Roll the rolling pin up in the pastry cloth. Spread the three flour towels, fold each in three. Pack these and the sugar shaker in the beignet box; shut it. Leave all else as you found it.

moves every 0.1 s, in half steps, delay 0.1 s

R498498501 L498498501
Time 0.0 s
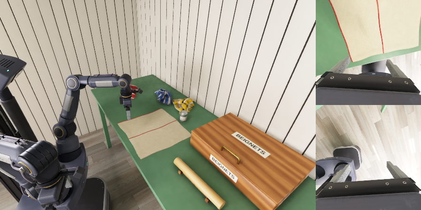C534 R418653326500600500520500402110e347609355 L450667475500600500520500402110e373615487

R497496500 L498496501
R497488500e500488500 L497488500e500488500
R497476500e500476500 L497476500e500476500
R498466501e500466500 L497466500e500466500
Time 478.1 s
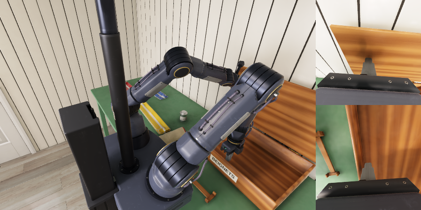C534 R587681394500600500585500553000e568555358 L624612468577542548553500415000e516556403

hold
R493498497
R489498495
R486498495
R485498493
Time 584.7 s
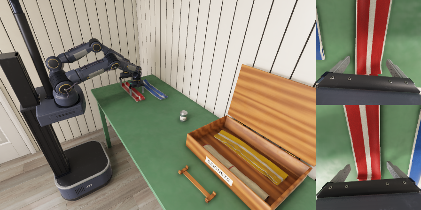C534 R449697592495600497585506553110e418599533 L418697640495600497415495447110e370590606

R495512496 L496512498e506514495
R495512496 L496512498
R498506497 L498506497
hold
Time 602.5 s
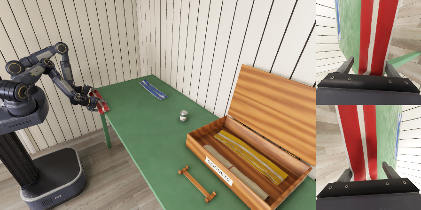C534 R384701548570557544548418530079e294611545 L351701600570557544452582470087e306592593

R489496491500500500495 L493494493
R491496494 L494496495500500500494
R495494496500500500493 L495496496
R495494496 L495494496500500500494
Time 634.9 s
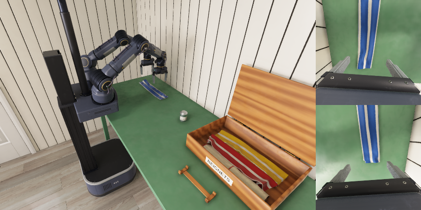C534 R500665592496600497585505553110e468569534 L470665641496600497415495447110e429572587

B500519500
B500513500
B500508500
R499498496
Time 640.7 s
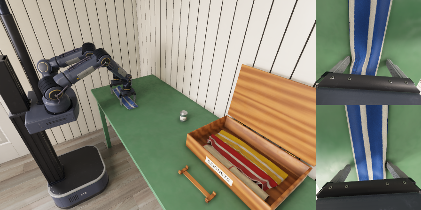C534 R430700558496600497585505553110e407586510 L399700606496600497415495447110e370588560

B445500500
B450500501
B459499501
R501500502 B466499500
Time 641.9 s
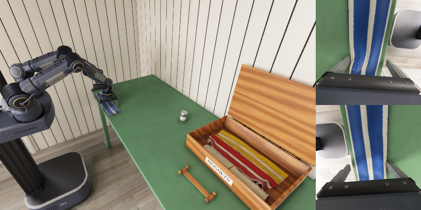C534 R399700539496600497584505553110e376586491 L368700587496600497415495447110e338588541

R490498493 L490498493
R482498488 L482498488
R478498486 L478498486
R478498486 L478498486
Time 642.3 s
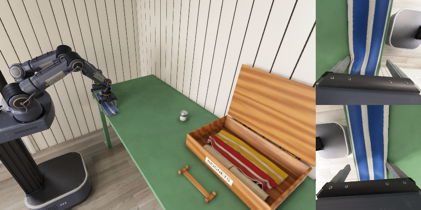C534 R396700537496600497585505553110e375584491 L365700586496600497415495447110e338586540

R478498486 L481498487
R479498488 L481498487
R479498488 L479498488
R478500486 L479498488
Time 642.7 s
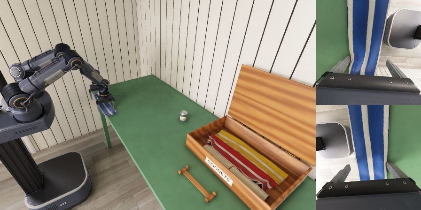C534 R392700535496600497585505553110e374581490 L361700583496600497415495447110e337584539

R485500489 L486498491
R490498493 L490500493
R492498496 L491500494
R493498497 L491498494
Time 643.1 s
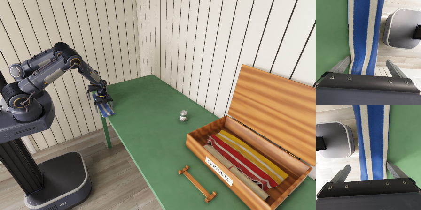C534 R389700533496600497585505553110e373580490 L359700582496600497415495447110e336582538

R492498496 L491498494
R493500493 L492500496e503504493
R493500493 L492500496
R495498496 L492498496
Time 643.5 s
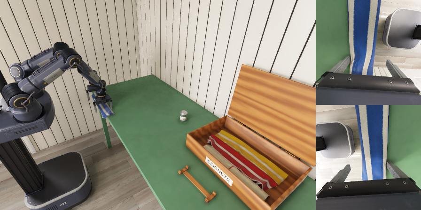C534 R388700532496600497584505553110e373579490 L357700581496600497415495447110e336581538

R501494502 L500494500
R508486504 L506486505
R509470499 L504470509
R505456494 L497454510
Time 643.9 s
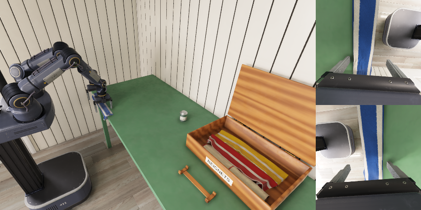C534 R389698533496600497585505553110e373578490 L358698581496600497415495447110e336581537

R503448490 L491448509
R503450490 L492452506
R503468493 L495468506e494488492
Le501502492
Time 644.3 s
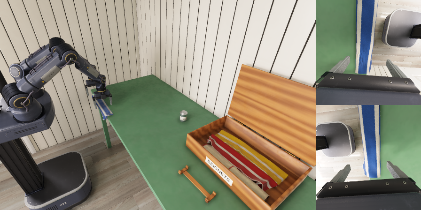C534 R390688531496600497584505553110e372571485 L357688583496600497416495447110e333574537

hold
R497498500
hold
hold
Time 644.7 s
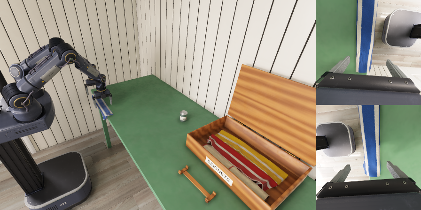C534 R390688531496600497584505553110e372571484 L357688583496600497415495447110e333574536

hold
hold
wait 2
R496506491508500487494 L490506500508500487494
R492514481516500474500 L481512501516500474500
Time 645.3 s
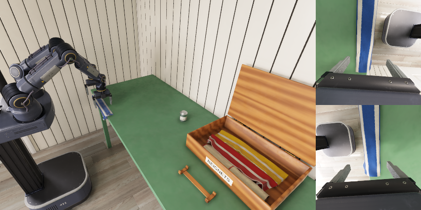C534 R390688531496600497584505553110e371571484 L357688583496600497415495447110e333574536

R486514478519500469492 L474514502518500470492
R489512481519500472500 L475514503519500472492
R492510486514500478500 L481512501514500478500
R495506489509500486492 L487506502509500486496e458478585
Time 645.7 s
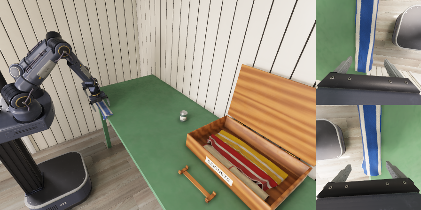C534 R388691527516598510583481552102e362563489 L352691584517598509417519448096e325565545

R496504491506500488500 L482512498507500493500e452492601
R495506489506500488500 L478516494507500493500e433506640
R493506490508500487492 L488502501509500486494e410522656
R489510485512500482500 L483498507514500482500e404542648
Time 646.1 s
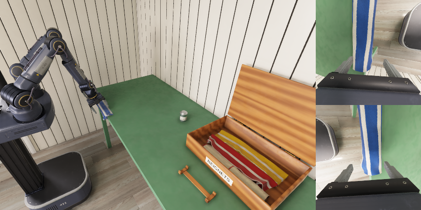C534 R387692524526595516581470551094e351563499 L349694583525596515419529449092e314562569

R489510481517500476494 L483500507517500473494e419562623
R490508480519500472500 L482506503518500467500e440572598
R492510479519500469500 L483510500518500467500e457578578
R498514487518500470500 L493514500518500470500
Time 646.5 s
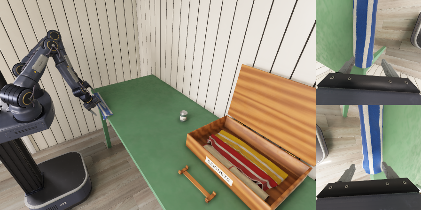C534 R385695521541588526574452546080e329573517 L345695585541588526426548454080e297574595

R505520496517500473500 L503520500516500471500
R508524501517500473500 L507524500517502473500
R507526503517500473500e435614527 L507524500517502473500
R505524504516500474500 L507522503517500473500
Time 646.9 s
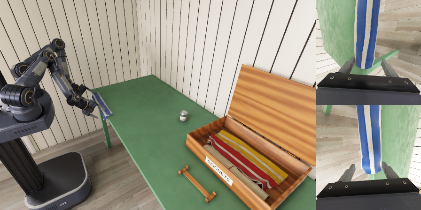C534 R386699520560571537560429538080e309602529 L345700586560571537440571463080e294597607

R506524501517500476500e465592506 L504522502517500476500e501590514
R504514499511500485500e487554502 L503514500511500485500
Re497518500
L500498497
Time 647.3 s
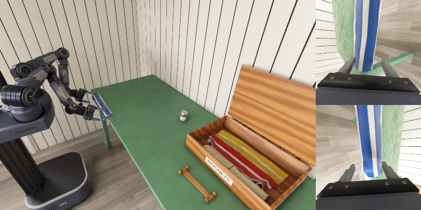C534 R387703521569558543549418531080e304614530 L346704586569558543451582469080e294609609

hold
hold
hold
R504500502502500499507e514492502 L506498501500500500508
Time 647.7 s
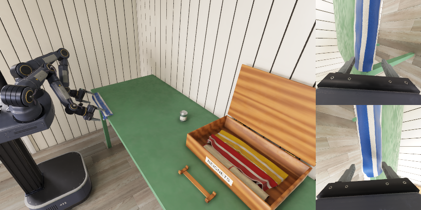C534 R387703521569558543549418531080e304614530 L346704586569557543451582469080e294609609

R511500505502500499515e527486503 L512500506500500500515
R514500505500500500500 L515500507
R514500505500500500514 L514500505500500500519
R513500508 L513498508
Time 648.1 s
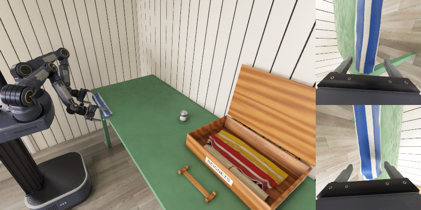C534 R389704522569557544548418531101e307613530 L348704588569558543451582469102e295608608

R513500508500500500508 L513498508500500500507
R515498507 L512498506
R515500507 L512500506
R517502510 L519502509
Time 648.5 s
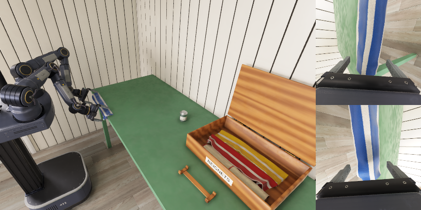C534 R393704524569557543548418531110e310612530 L351704590569558543451582469110e296607608

R520504510 L523504511
R524504512 L524504512
R524506512 L522504514e502502499
R521508512 L522506514e500506500
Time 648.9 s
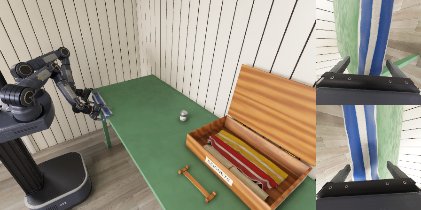C534 R398705528569557543549418531110e314613530 L357705593569557543451582469110e297607607

R520510510 L520510510
R520510510 L519510509
R517508510e528500497 L517508510
R508500504e528486497 L509500506
